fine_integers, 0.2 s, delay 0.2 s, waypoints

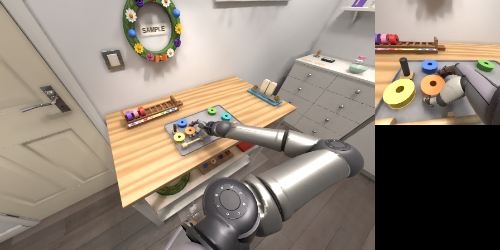R 368 -415 22, 52 45 -72, 65 -76 0, 50, tips 13 9 105, 20 71 106, 5 71 105, -8 34 53. Base. Head -50 45. Camera 101 -65 516, 45 -54 -71, -77 -64 0
36758,-41480,2249,-25280,-9376,-10136,5015,1293,856,10476,1964,7115,10562,499,7146,10521,-826,3384,5251,0,0,0,-8808,7924

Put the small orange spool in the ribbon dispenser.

40981,-41884,8249,-26150,-10526,-8734,3598,1390,2525,10257,1873,6023,10451,552,6172,10317,-826,3383,5058,1,0,0,-8801,7921
